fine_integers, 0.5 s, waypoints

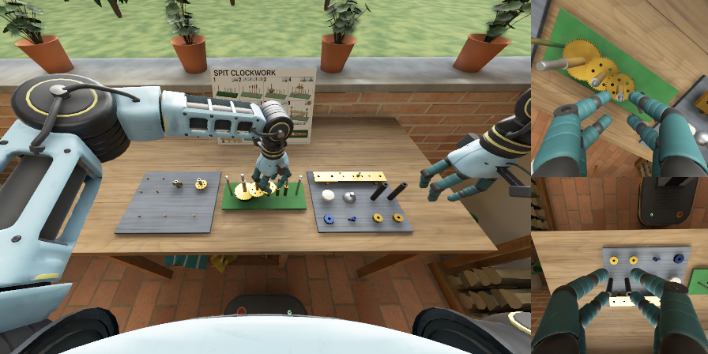R 359 -408 207, 0 0 -100, 0 100 0, 29, tips 19 -22 131, 19 22 131, -19 22 131, -19 -22 131. L 452 -19 106, 0 0 -100, 54 -84 0, 22, tips 19 19 131, 19 -19 131, -19 -18 131, -19 19 131. Base. Head 0 52. Camera 129 -2 552, 61 0 -79, 0 -100 0
35881,-40825,20654,1,-31391,-22,2862,1858,-2243,13125,1857,2239,13130,-1857,2239,13130,-1857,-2239,13131,45186,-1931,10613,-30124,-8804,-56,2227,1862,1940,13096,1857,-1907,13126,-1857,-1846,13070,-1857,1888,13069,0,0,0,5,9067

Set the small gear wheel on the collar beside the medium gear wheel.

35876,-40819,20665,1,-31404,4,2901,1858,-2265,13130,1857,2261,13138,-1857,2262,13138,-1857,-2261,13138,46470,6648,17192,-30369,-7937,27,2252,1862,1934,13099,1857,-1898,13131,-1857,-1856,13065,-1857,1835,13060,-9,15,0,-2,9067
